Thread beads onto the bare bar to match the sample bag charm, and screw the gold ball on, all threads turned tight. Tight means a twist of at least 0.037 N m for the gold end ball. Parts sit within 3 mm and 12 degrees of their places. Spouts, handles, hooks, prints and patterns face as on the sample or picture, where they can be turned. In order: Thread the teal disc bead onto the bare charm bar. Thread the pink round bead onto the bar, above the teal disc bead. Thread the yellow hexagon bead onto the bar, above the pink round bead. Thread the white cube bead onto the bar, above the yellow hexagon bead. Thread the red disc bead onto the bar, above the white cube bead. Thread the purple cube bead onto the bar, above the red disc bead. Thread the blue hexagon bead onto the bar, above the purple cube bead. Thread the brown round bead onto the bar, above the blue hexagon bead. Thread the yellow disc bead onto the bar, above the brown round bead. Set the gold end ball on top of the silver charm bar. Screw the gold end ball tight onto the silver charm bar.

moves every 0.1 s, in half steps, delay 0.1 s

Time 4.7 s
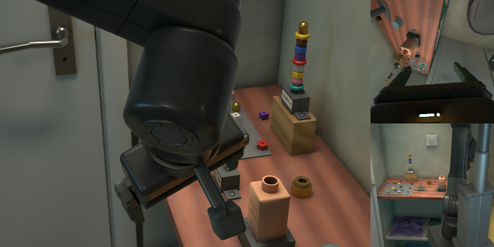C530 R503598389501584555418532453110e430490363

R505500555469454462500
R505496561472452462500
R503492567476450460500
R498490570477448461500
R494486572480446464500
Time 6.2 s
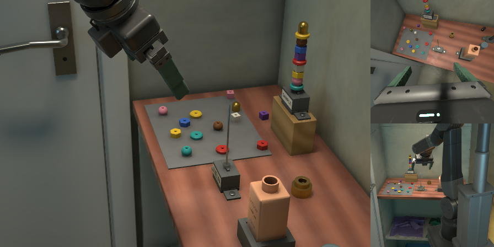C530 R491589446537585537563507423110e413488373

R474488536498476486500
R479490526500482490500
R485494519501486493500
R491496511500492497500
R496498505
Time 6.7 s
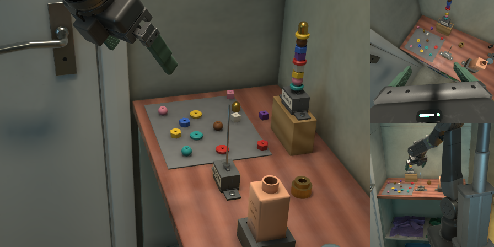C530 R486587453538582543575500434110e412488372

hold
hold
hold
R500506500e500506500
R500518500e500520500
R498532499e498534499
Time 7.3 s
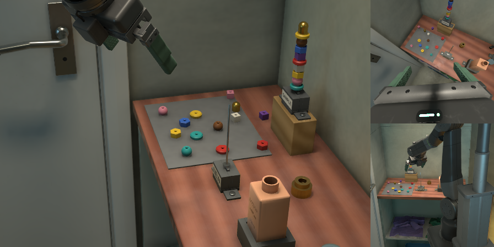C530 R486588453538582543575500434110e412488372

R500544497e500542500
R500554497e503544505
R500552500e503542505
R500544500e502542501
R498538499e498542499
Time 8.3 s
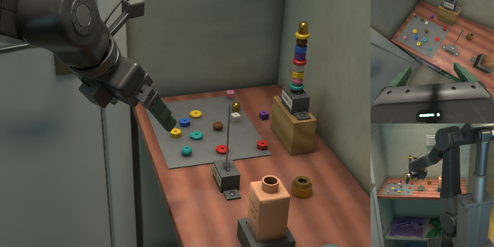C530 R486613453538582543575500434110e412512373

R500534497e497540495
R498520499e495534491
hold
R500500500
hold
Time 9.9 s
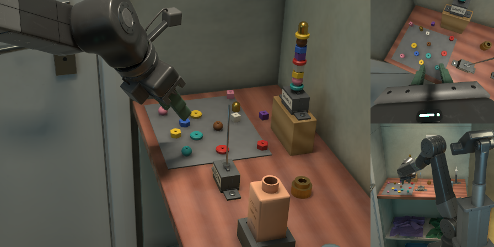C530 R501626482543583536564500424037e428529403

R527546537501508498500
R516536518501504498500
R508524506
R503510500502502501500
R501502498
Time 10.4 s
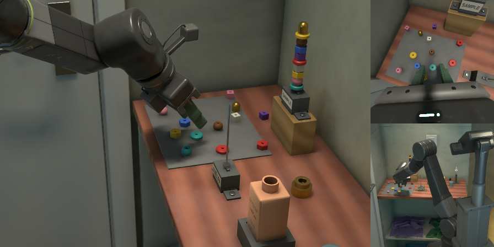C530 R506636490546582534560500420037e433534412

R500498497500500500500
hold
R498498499
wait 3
R498496496
hold
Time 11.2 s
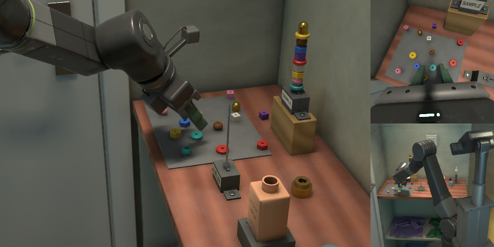C530 R506636490546582534560500420037e433534412

hold
hold
R503510500
R506522502
R506528505
R505526504
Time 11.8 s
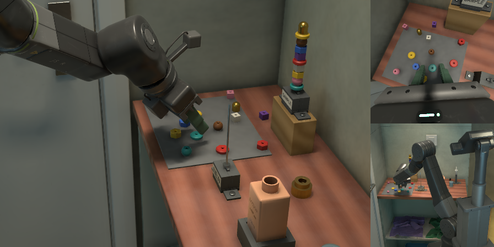C530 R507640490546582534560500420037e434535414

R504520501
R503514500
hold
hold
hold
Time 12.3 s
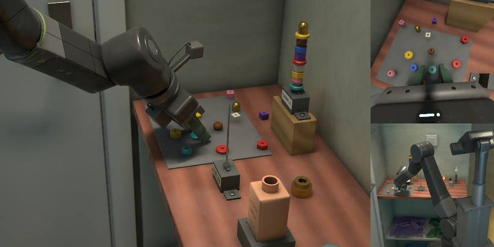C530 R508644491546582534560500420037e436538417

R498498499500500500484
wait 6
R500498497500500500497
hold
hold
hold
R500480497
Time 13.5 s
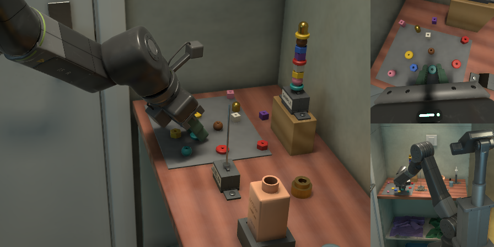C530 R508644491545582534560500420023e436538417

R501458496
R503434487
R506418477500498500500
R513408462
R516410449500498500500
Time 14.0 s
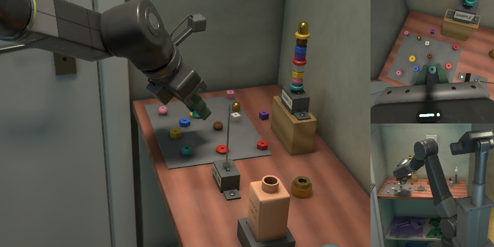C530 R510626486545582534560500420023e431531406

R520418437500496500500
R524428429
R527438422500498500500
R527446419500498500500
R525458425500498500500
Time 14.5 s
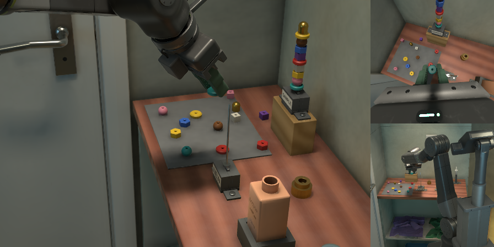C530 R516609469544582536563500422023e428525393

R521470435
R514486454
R507498472
R503504487
hold
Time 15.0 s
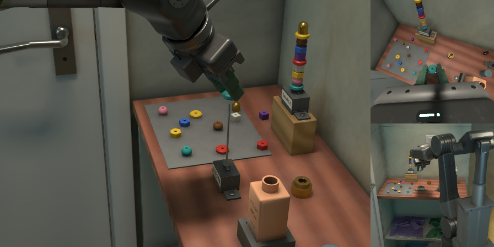C530 R520604457544582536563500423023e425522384

hold
hold
R498498499505498494500
R498498499510498488500
R498500496514500483500
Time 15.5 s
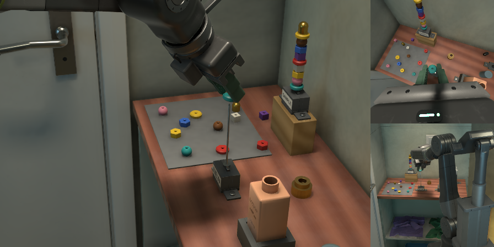C530 R520604457546580538564500423023e425522383

R498500496516500480500
R497498497514500483500
R496498499509500489500
hold
hold
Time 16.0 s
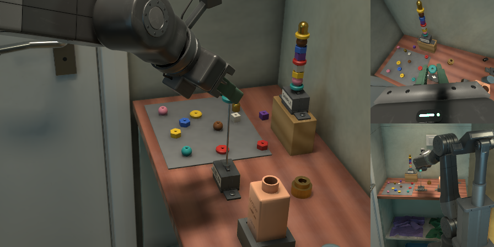C530 R520604456556568546564500423023e422521380

hold
R500502500
R500506500
R498510499
R498514499
R498524499
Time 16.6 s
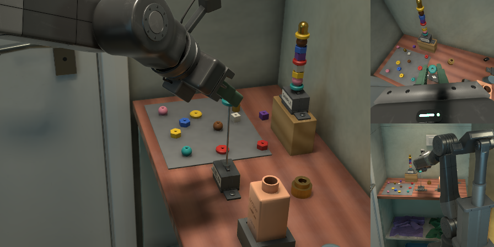C530 R520607456556569546564500423023e423521381

R501538498499500502500
R501552498496500505500
R500562500495500506500
R498568499494500508500
R498568499494500508500
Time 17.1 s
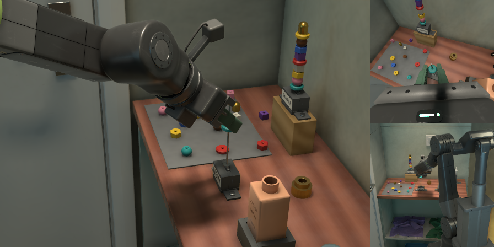C530 R520619456554572544564500423023e427523386

R498562499495500506500
R498552499495500506500
R498534499
R498518499499500502513
R500508497
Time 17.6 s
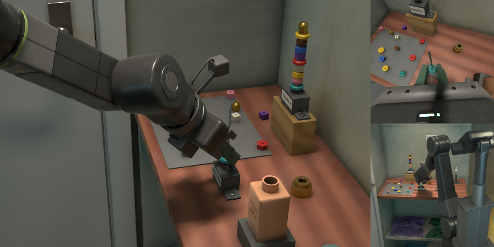C530 R520633457550576541564500423023e434527393

hold
R498498499
hold
hold
hold
R497498497
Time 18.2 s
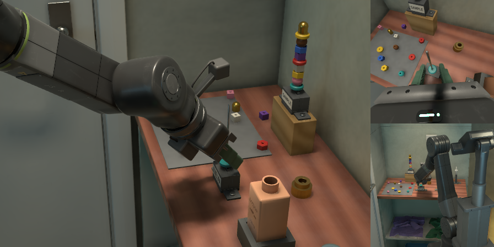C530 R520634456550577541564500423036e435527394

R481492492
R462482493500500500496
R445472517499496502500
R436468548497492503500
R438470574497490503500
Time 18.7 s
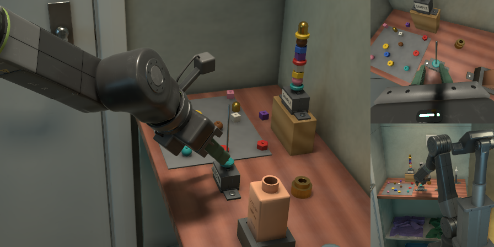C530 R513631457549577541564500424036e430525391

R445478587497488503500
R453488593497486503500
R459494595497484503500
R461498597497484503500
R463506596496486505500
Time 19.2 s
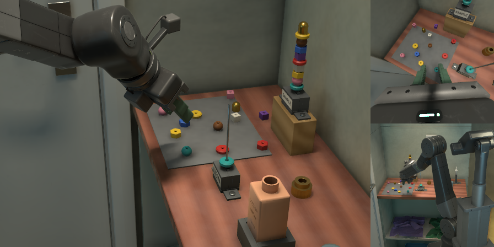C530 R498626483541580544574499433032e425527400

R468516595496486505500
R473524591497486503500
R480530576499490502500
R486532558499492502500
R494528533
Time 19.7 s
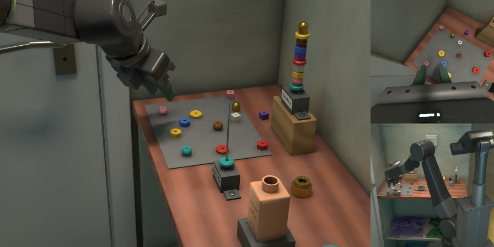C530 R491631506534582546580500441032e427534414

R497522516502496501500
R499510504
hold
hold
hold
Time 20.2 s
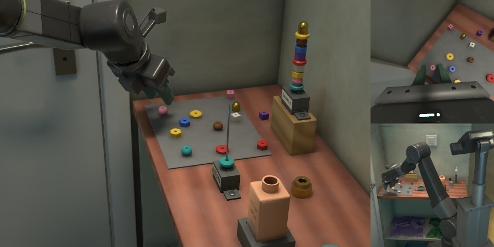C530 R490636511532582547582500443032e428537419

hold
R501498496
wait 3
R502508501
R503520503
R503528505
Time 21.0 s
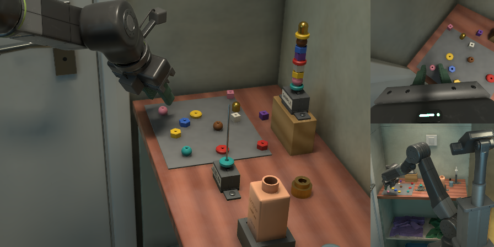C530 R490637511532582547582500443032e429538420

R503526505
R503520503
R503512500
R500506500
hold
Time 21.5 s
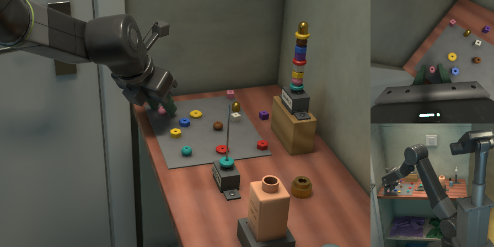C530 R491644513532583547582500443032e431541424

hold
R500498497500500500484
hold
hold
hold
hold
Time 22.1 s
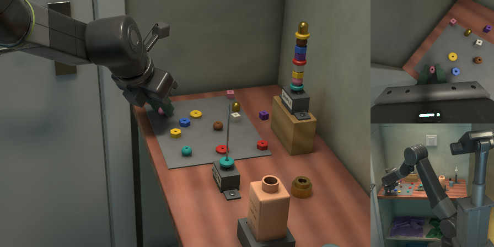C530 R491644513532583546582500443018e431541424

hold
R500498497500500500497
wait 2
R502478494
R507456485
R516434464500504500500
R527424444500506500500
R535424428500508500500
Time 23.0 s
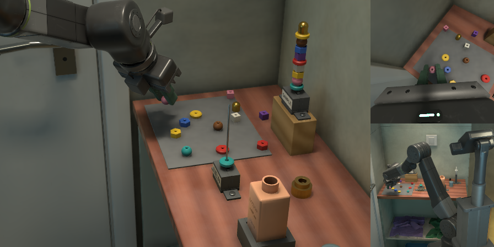C530 R494634508533583546581500442018e430537419

R540432419500508500500
R543438414500510500500
R545442413500510500500
R544446410498510499500
R544448407498510499500
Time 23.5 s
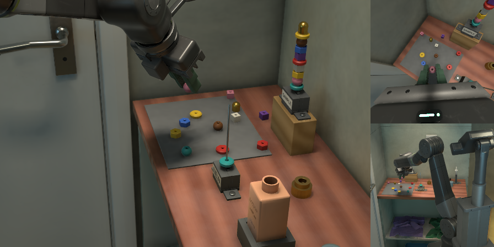C530 R507615483537583543576500435018e428527397

R546452408500510500500
R546456408500508500500
R541464417500508500500
R534472430
R525486450498504499500
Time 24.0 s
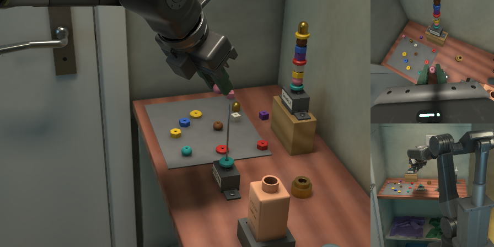C530 R518604461540582540571501430018e426523385

R515494468
R507500485500502500500
hold
hold
hold
hold
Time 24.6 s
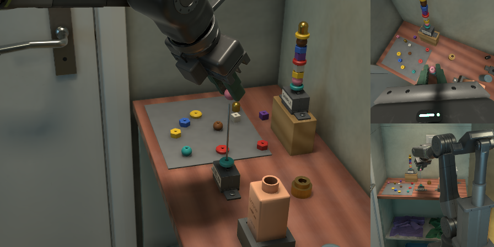C530 R520604457540582540570500428018e426522383

hold
R497500500
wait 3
R498506499
R497512500
R497514500
